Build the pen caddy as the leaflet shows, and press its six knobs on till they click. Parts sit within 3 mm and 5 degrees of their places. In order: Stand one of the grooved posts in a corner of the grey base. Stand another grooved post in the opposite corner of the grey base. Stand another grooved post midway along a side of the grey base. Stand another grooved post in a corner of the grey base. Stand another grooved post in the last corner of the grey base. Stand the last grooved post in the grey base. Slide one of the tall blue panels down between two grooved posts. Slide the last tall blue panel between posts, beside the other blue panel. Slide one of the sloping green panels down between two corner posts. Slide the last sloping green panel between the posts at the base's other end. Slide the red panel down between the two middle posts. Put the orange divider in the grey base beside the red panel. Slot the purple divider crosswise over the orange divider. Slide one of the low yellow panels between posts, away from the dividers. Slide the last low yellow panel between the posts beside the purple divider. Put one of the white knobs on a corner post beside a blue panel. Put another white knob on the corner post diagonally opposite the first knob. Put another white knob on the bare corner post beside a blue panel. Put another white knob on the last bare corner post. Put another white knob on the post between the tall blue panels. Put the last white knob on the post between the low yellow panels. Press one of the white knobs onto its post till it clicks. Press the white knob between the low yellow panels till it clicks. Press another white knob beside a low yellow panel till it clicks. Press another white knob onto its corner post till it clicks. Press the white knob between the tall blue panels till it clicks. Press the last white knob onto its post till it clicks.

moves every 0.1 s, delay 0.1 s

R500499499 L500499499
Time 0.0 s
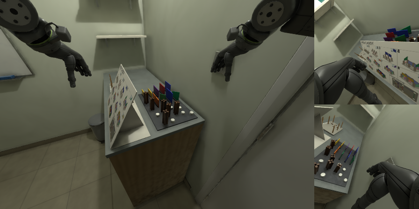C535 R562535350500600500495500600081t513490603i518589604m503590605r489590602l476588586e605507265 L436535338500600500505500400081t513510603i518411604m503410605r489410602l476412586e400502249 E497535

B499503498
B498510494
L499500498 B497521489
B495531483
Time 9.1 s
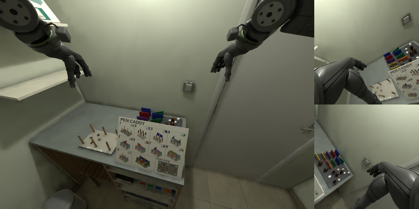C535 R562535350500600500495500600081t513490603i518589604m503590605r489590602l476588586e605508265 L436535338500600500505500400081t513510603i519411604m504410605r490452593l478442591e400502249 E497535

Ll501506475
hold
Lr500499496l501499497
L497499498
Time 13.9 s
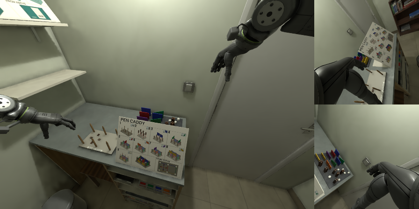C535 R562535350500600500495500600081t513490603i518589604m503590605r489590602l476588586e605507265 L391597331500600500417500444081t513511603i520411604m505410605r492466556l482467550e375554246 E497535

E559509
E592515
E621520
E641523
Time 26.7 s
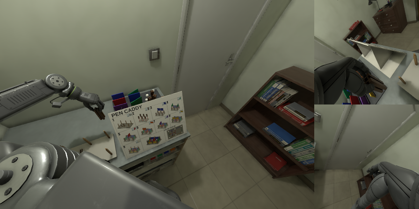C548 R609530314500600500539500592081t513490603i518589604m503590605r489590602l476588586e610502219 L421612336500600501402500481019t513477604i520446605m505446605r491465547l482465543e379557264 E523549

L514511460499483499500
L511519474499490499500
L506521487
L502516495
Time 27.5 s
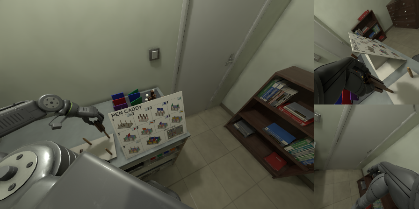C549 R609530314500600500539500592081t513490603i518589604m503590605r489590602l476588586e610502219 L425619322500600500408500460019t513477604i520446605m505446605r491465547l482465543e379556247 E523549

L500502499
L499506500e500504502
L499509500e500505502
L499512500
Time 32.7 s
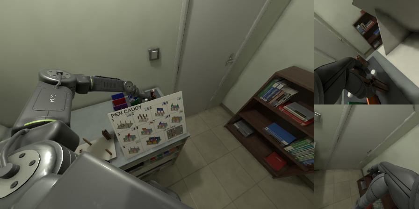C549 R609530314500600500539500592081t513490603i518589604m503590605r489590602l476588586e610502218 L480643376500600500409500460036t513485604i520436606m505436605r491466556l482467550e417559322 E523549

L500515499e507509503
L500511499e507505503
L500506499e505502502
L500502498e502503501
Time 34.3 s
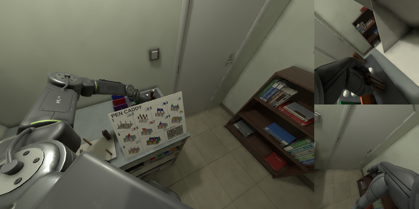C549 R609531314500600500539500592081t513490603i518589604m503590605r489590602l476588586e610502218 L481649376500600500409500459022t513479605i520445606m505444605r491466556l482467550e419562322 E523549

L499497498t500496499i500503499m500501499
L499489498t501490497i499505498m500503498r500500498l501500499
L497478497t502483496i499508498m500505498l501500498
L491464492500501500500t502483496i499508498m500506498r500500497
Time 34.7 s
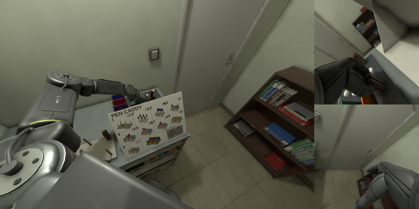C549 R609531314500600500539500592081t513490603i518589604m503590605r489590602l476588586e610502218 L480648376500600500409500459020t512479604i520447606m505446605r492466555l482467549e419562322 E523549

L483455486500503500500m500507497l501500498
L471450478500504500500i498509497r500500498l501500498e459482473
L463450472500506500500t501486496r500500498
L458452468500506500500r500500498l500500498
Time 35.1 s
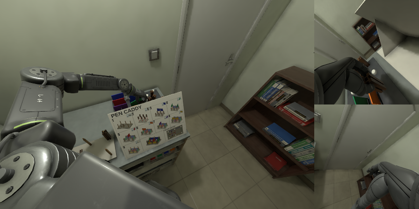C549 R609530313500600500539500592081t513490603i518589604m503590605r489590602l476588586e610502218 L474633372500600500408500461019t513478604i520447606m506446605r492466552l483467547e410554318 E523549

L458455469500506500500
L465463473499505501500t502485496m499506498r500500498l500500498
L474473480499504501500
L485484488
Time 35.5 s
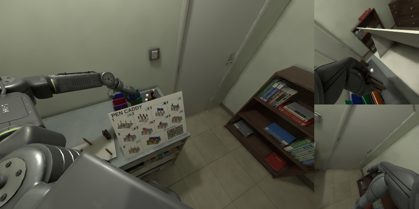C548 R609530314500600500539500592081t513490603i518589604m503590605r489590602l476588586e610502219 L462619363500600501406500467019t513478604i520447606m505446605r492466550l482467545e396552304 E523549

L493492494r500499498l500499499
L498496497
hold
hold
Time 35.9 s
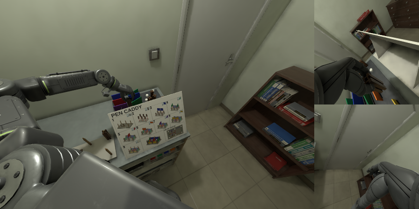C549 R609530314500600500539500592081t513490603i518589604m503590605r489590602l476588586e610502219 L459617361499600500405499469019t513478604i520447606m505446605r492466548l482466544e393553300 E523549

hold
hold
B500500501
B502497509
B505493523
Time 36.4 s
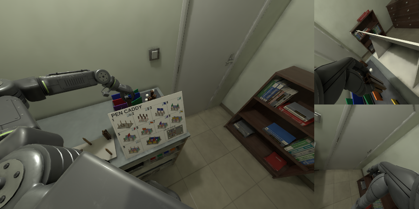C549 R609530314500600500539500592081t513490603i518589604m503590605r489590602l476588586e610502219 L459617361499600500405499469019t513478604i520447606m505446605r492466548l482466544e393553300 E523549

B509488539
B512484553
B515481563
B516480569
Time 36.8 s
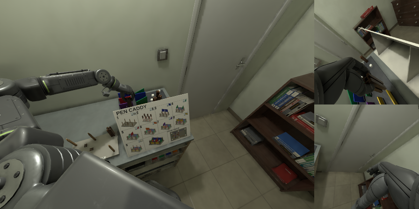C548 R610530314500600500539500592081t513490603i518589604m503590605r489590602l476588586e611502219 L460617361499600500405499469019t513478604i520447606m505446605r492466548l482466544e393553300 E523549

B516480570
B515481567
B514482559
B511486548
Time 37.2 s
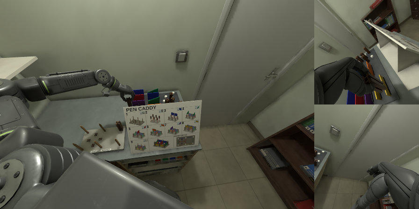C549 R609530314500600500539500592081t513490603i518589604m503590605r489590602l476588586e609502218 L459617361499600500405499469019t513478604i520447606m505446605r492466548l482466544e392553299 E523549

B507490534
B504495517
hold
Lt501485496r500499499l500499499
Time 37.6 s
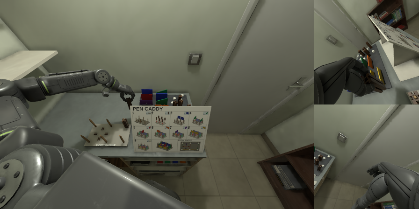C549 R609530313500600500539500592081t513490603i518589604m503590605r489590602l476588586e609502218 L459617361499600500405499469019t513478604i520447606m505446605r492466548l482466544e392553299 E523549

hold
hold
hold
hold
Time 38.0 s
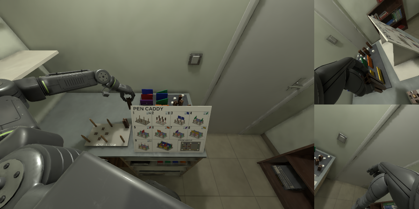C548 R609530314500600500539500592081t513490603i518589604m503590605r489590602l476588586e610502219 L459617361499600500405500469019t512478604i520447606m505446605r492465547l482465543e393553300 E523549

hold
hold
hold
L492498493500501500500
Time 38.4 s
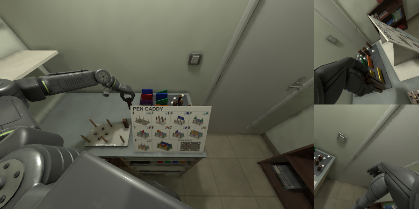C549 R609530314500600500539500592081t513490603i518589604m503590605r489590602l476588586e610502218 L459617361499600500405499469019t512478604i520447606m505446605r492465547l482465543e392553299 E523549

L483498486500503500500
L469497476500504500500
L457496468500506500500
L448495462500507500500
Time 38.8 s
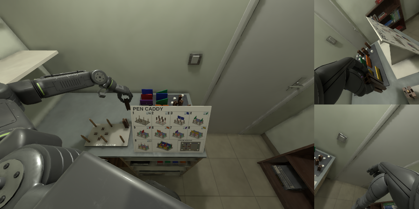C549 R609530314500600500539500592081t513490603i518589604m503590605r489590602l476588586e610502218 L455616358499600500404499471019t512478604i520447606m505446605r492465547l482465543e389554295 E523549

L444494459500508500500
L443495457500509500500e482518443
L443495457499509500500
L443495457499509500500
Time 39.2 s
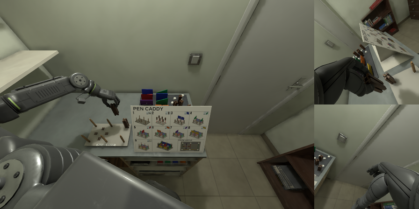C548 R609530314500600500539500592081t513490603i518589604m503590605r489590602l476588586e610502219 L437615346500600501402500479019t512478604i520447606m505446605r492465547l482465543e382559277 E523549

L442495457499509500500e493503451
L442495457499509500500e495492456
L441495457499508500500e496478459
L442494457499508501500e497471465
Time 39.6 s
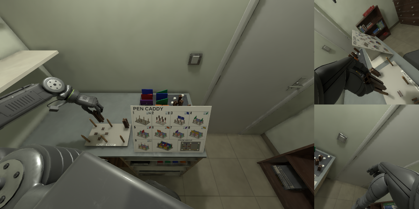C548 R609530314500600500539500592081t513490603i518589604m503590605r489590602l476588586e610502219 L419613332500600501401500488019t512478604i520447606m505446605r492465547l482465543e379561260 E523549

L443495458500508501500e500467471
L452502465500507501500e501468481
L463511473500506500500e501472493
L478518483e501478502
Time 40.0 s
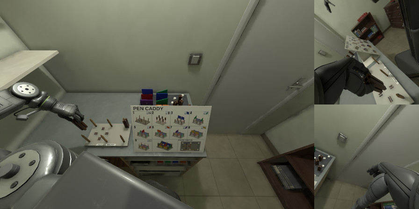C548 R609530314500600500539500592081t513490603i518589604m503590605r489590602l476588586e610502219 L401613319500600501400500497019t512478604i520447606m505446605r492465547l482465543e379552250 E523549

L489520491
L496514496
hold
L500502498
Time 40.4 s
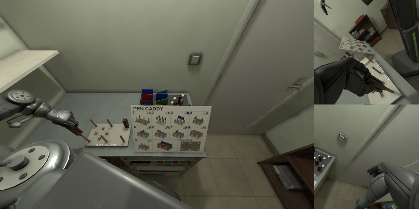C548 R610530314500600500539500592081t513490603i518589604m503590605r489590602l476588586e610502219 L395618315501600501400501500019t512478604i520447606m505446605r492465547l482465543e379547251 E523549

L501500498500500501500
hold
hold
hold
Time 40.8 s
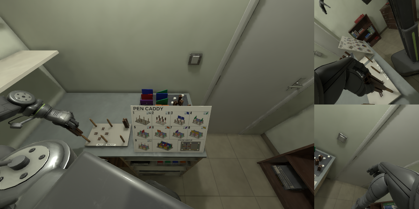C548 R609530314500600500539500592081t513490603i518589604m503590605r489590602l476588586e610502219 L395619315500600500400500500019t512478604i520447606m505446605r492465547l482465543e379547251 E523549

L501502500499498500500
L501504500498497499500
L501504500
hold
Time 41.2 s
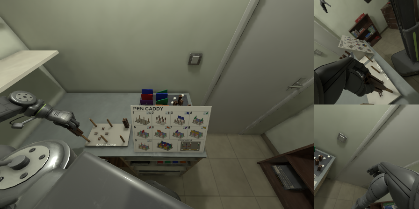C548 R609530314500600500539500592081t513490603i518589604m503590605r489590602l476588586e610502219 L395620316500600499400500498019t512478604i520447606m505446605r492465547l482465543e379547251 E523549

L501504499
L501508498
L501517498
L500526498
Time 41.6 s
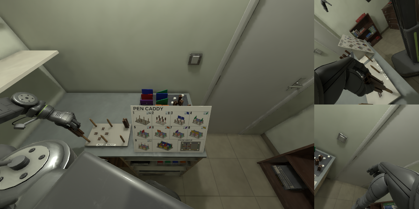C548 R609530314500600500539500592081t513490603i518589604m503590605r489590602l476588586e610502219 L395622316501600498400501498019t512478604i520447606m505446605r492465547l482465543e379548252 E523549

L500535499
L500540499
L500543499
L500542498
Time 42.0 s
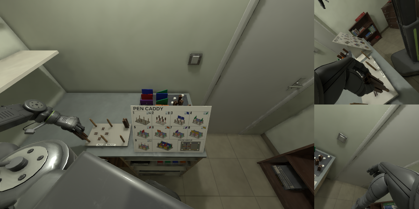C548 R609530314500600500539500592081t513490603i518589604m503590605r489590602l476588586e610502219 L395634316501600498400501498019t512478604i520447606m505446605r492465547l482465543e379550256 E523549

L500535498
L500526498
L500515498500500501500
hold
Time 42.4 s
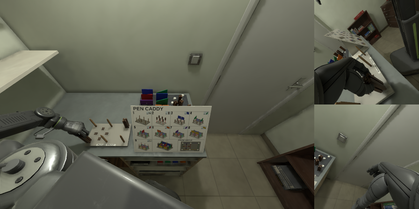C548 R609530314500600500539500592081t513490603i518589604m503590605r489590602l476588586e610502219 L395645315501600498400501498019t512478604i520447606m505446605r492465547l482465543e379554262 E523549

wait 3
Lt501492498i500504499m500503499
L500499499t501500500i500501500m500501500
Lt500501500i500499500m500499500
L500498499t500502500i500498500m500498500
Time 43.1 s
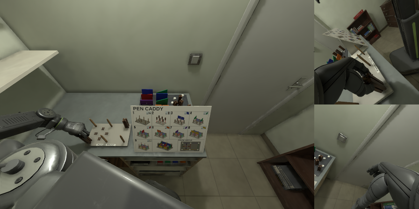C548 R609530314500600500539500592081t513490603i518589604m503590605r489590602l476588586e610502219 L395646315500600498400500498021t512479605i520446606m505445605r492465547l482465543e379555263 E523549

L500492499t500502500i500498500m500498500
L501483499t500503500i500497500m500497500
L501472499t500506500i500492500m500493500r500501503l500500502
L501466498t500504500l500501502
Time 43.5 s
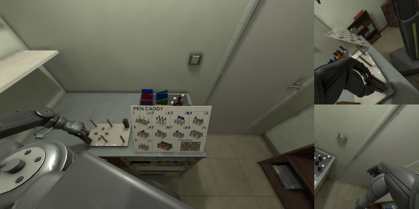C548 R609530314500600500539500592081t513490603i518589604m503590605r489590602l476588586e610502219 L395643316500600498400500498026t512481605i520443606m505442605r492465547l482465543e379554262 E523549

L500467498r500502504l500502505
L500473498i500498499r500501505l500501503
L501483499
L500491499l500500501
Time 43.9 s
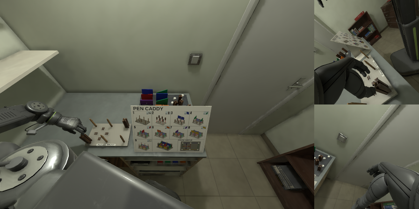C548 R609530314500600500539500592081t513490603i518589604m503590605r489590602l476588586e610502219 L395633316500600498400500498035t512485604i520436605m505437605r492467553l482467547e379551257 E523549

Lt501500500r500499502l501500503
hold
hold
Ll500500501
B502496497
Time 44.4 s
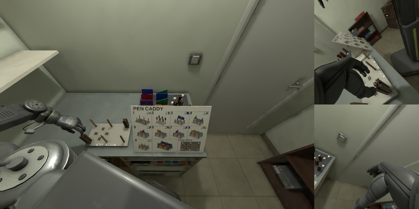C548 R609530314500600500539500592081t513490603i518589604m503590605r489590602l476588586e610502219 L395632316500600498400500498036t513485604i520436605m505437605r492466555l482467550e379550256 E523549

B506485487
B511470476
B514461469
B515461470
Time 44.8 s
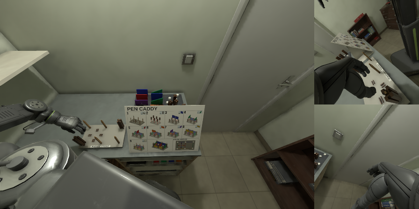C549 R611529314501600500539500592081t513490603i518589604m503590605r489590602l476588586e612503220 L397633315501600498400501498036t513485604i520436605m505437605r492466555l482467550e380550255 E523549

B511471477
B505486489
L489504499
hold
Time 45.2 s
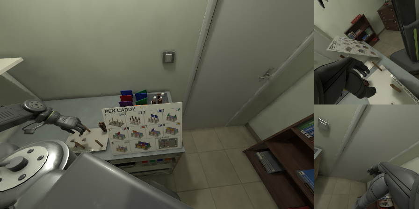C548 R608531314498600500539501592081t513490603i518589604m503590605r489590602l476588586e604502219 L393630315499600498400499498036t513485604i520436605m505437605r492466555l482467550e373550256 E523549

hold
hold
hold
hold
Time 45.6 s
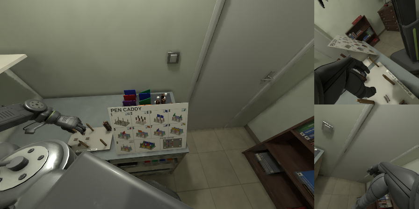C548 R610529314501600500539500592081t513490603i518589604m503590605r489590602l476588586e613502219 L396633316501600498400501498036t513485604i520436605m505437605r492466555l482467550e382550256 E523549

hold
hold
hold
hold
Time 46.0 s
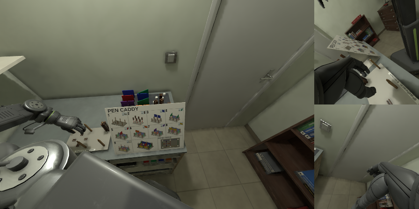C548 R609530314500600500539500592081t513490603i518589604m503590605r489590602l476588586e609502219 L395632315500600498400500498036t513485604i520436605m505437605r492466555l482467550e378550256 E523549

hold
hold
L510498506
L517499514
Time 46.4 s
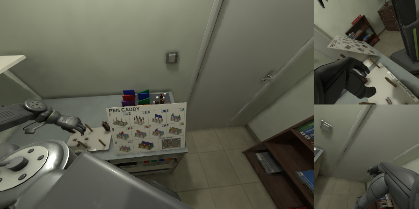C548 R610530314500600500539500592081t513490603i518589604m503590605r489590602l476588586e610502219 L395632316500600498400500498036t513485604i520436605m505437605r492466555l482467550e379550256 E523549

L528500527500499500500
L537500537
L546499545
L550499549501499500500
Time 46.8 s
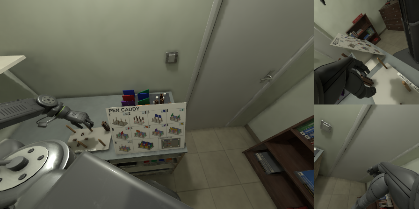C548 R609530314500600500539500592081t513490603i518589604m503590605r489590602l476588586e610502219 L404632325500600497400500497036t513485604i520436605m505437605r492466555l482467550e379551263 E523549

L553499551
L553499550501498500500
L553499550
R500499497 L553499549
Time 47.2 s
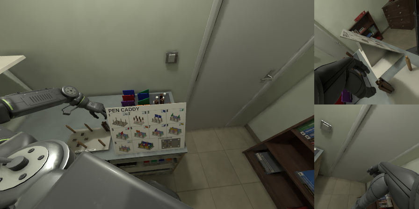C549 R609530314500600500539500592081t513490603i518589604m503590605r489590602l476588586e610502219 L421632342500600498400500496036t513485604i520436605m505437605r492466555l482467550e382554279 E523549

L554499547501498500500
L555499545
L557499541501498500500
L558499538501498500500e533505545
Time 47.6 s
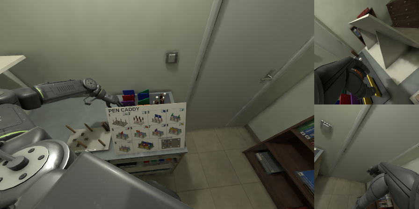C549 R609530314500600500539500592081t513490603i518589604m503590605r489590602l476588586e610502218 L438632357500600498400500494036t513485604i520436605m505437605r492466555l482467550e390557295 E523549

L560500534501497500500e536505543
L561500531
L563500526502497500500
L565500522502497500500
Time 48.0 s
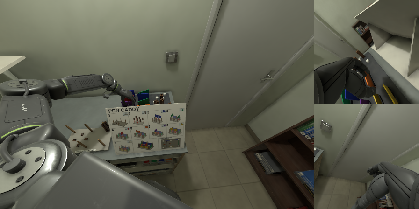C549 R609530314500600500539500592081t513490603i518589604m503590605r489590602l476588586e610502218 L458633369500600498400500492036t513485604i520436605m505437605r492466555l482467550e401559309 E523549

L567501518501497500500
L569501515501496500500e545503531
L571502511501496500500e546500527
L572501508501496500500
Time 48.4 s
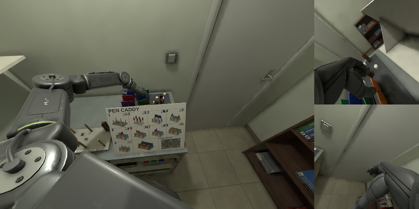C549 R609530313500600500539500592081t513490603i518589604m503590605r489590602l476588586e610502218 L480633375500600498401499488036t513485604i520436605m505437605r492466555l482467550e414561319 E523549

L572501506501496500500
L573501505501496500500
L573502504502496500500e556502517
L572503504502496500500e561503515
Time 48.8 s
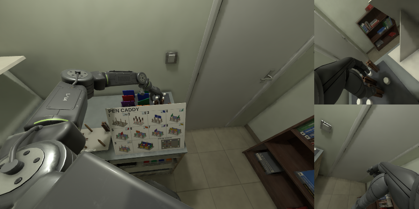C549 R609530313500600500539500592081t513490603i518589604m503590605r489590602l476588586e610502218 L503634378499600499401499484036t513485604i520436605m505437605r492466555l482467550e430562327 E523549

L564507503502496500500e557507510
L554511503e553511505
L535518501
L517521500
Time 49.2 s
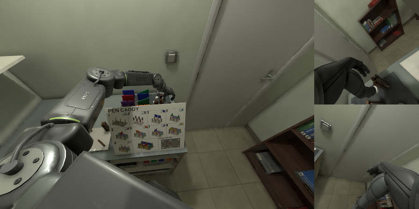C549 R609530313500600500539500592081t513490603i518589604m503590605r489590602l476588586e609502218 L524636379499600500402499480036t513485604i520436605m505437605r492466555l482467550e448563331 E523549

L504517499
hold
hold
hold
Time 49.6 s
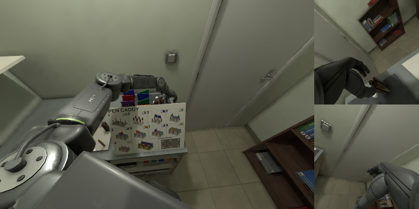C549 R609530313500600500539500592081t513490603i518589604m503590605r489590602l476588586e610502218 L527641379499600500402499480036t513485604i520436605m505437605r492466555l482467550e454567331 E523549

hold
L500499499
hold
L499501498
L497505498499502499500
